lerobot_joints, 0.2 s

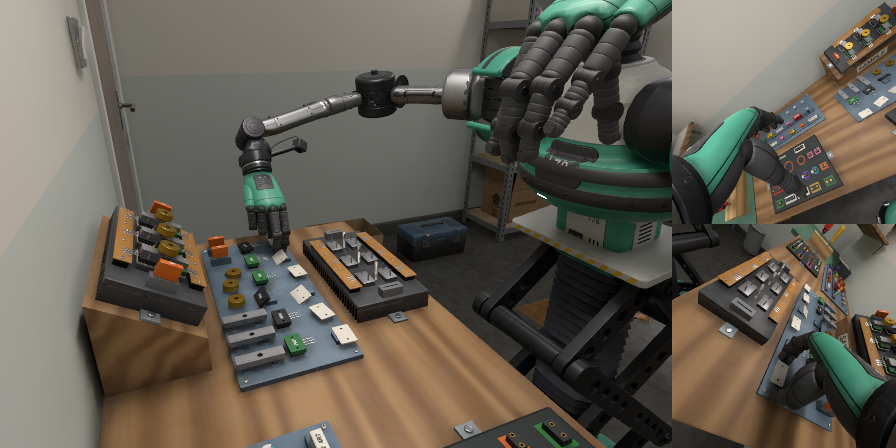R joints 98 59 -101 74 131 -71 -84, 536 -293 24, 0 0 -100, 1 100 0, 46, tips 15 16 124, 24 78 125, 7 78 125, -10 40 66, -21 39 60. L joints 126 71 -77 121 90 -95 50, 431 243 319, 0 0 -100, -100 0 0, 96, tips 15 12 123, 21 -106 124, 4 -106 125, -13 -107 122, -28 -104 102. Torso joints 222. Base. Camera 736 500 387, -36 -85 -38, -92 39 0
{"right_j1.pos": 98.0, "right_j2.pos": 58.5, "right_j3.pos": -100.9, "right_j4.pos": 74.1, "right_j5.pos": 130.7, "right_j6.pos": -71.3, "right_j7.pos": -84.2, "right_grip.pos": 48, "right_thumb_x.pos": 15.0, "right_thumb_y.pos": 16.3, "right_thumb_z.pos": 124.3, "right_index_x.pos": 23.5, "right_index_y.pos": 77.7, "right_index_z.pos": 125.1, "right_middle_x.pos": 6.5, "right_middle_y.pos": 77.9, "right_middle_z.pos": 125.3, "right_ring_x.pos": -9.9, "right_ring_y.pos": 40.1, "right_ring_z.pos": 66.1, "right_little_x.pos": -21.3, "right_little_y.pos": 39.1, "right_little_z.pos": 60.0, "left_j1.pos": 126.4, "left_j2.pos": 71.1, "left_j3.pos": -77.0, "left_j4.pos": 121.3, "left_j5.pos": 89.6, "left_j6.pos": -95.1, "left_j7.pos": 49.9, "left_grip.pos": 100, "left_thumb_x.pos": 15.1, "left_thumb_y.pos": 12.0, "left_thumb_z.pos": 123.1, "left_index_x.pos": 21.1, "left_index_y.pos": -105.7, "left_index_z.pos": 124.2, "left_middle_x.pos": 4.0, "left_middle_y.pos": -106.2, "left_middle_z.pos": 125.3, "left_ring_x.pos": -12.5, "left_ring_y.pos": -106.9, "left_ring_z.pos": 121.6, "left_little_x.pos": -28.1, "left_little_y.pos": -104.4, "left_little_z.pos": 102.2, "t1.pos": 221.6, "forward.pos": 0.0, "left.pos": 0.0, "turn_left.pos": 0.0}

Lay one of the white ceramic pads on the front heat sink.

{"right_j1.pos": 97.9, "right_j2.pos": 58.5, "right_j3.pos": -100.9, "right_j4.pos": 73.9, "right_j5.pos": 130.8, "right_j6.pos": -71.3, "right_j7.pos": -84.3, "right_grip.pos": 39, "right_thumb_x.pos": 15.0, "right_thumb_y.pos": 21.3, "right_thumb_z.pos": 124.3, "right_index_x.pos": 23.5, "right_index_y.pos": 73.5, "right_index_z.pos": 125.1, "right_middle_x.pos": 6.5, "right_middle_y.pos": 72.6, "right_middle_z.pos": 125.3, "right_ring_x.pos": -9.8, "right_ring_y.pos": 40.2, "right_ring_z.pos": 66.7, "right_little_x.pos": -20.5, "right_little_y.pos": 38.6, "right_little_z.pos": 60.0, "left_j1.pos": 126.4, "left_j2.pos": 71.1, "left_j3.pos": -77.0, "left_j4.pos": 121.2, "left_j5.pos": 89.6, "left_j6.pos": -95.1, "left_j7.pos": 49.9, "left_grip.pos": 100, "left_thumb_x.pos": 15.1, "left_thumb_y.pos": 12.0, "left_thumb_z.pos": 123.1, "left_index_x.pos": 21.1, "left_index_y.pos": -105.7, "left_index_z.pos": 124.2, "left_middle_x.pos": 4.0, "left_middle_y.pos": -106.2, "left_middle_z.pos": 125.3, "left_ring_x.pos": -12.5, "left_ring_y.pos": -106.9, "left_ring_z.pos": 121.6, "left_little_x.pos": -28.1, "left_little_y.pos": -104.4, "left_little_z.pos": 102.2, "t1.pos": 221.6, "forward.pos": 0.0, "left.pos": 0.0, "turn_left.pos": 0.0}
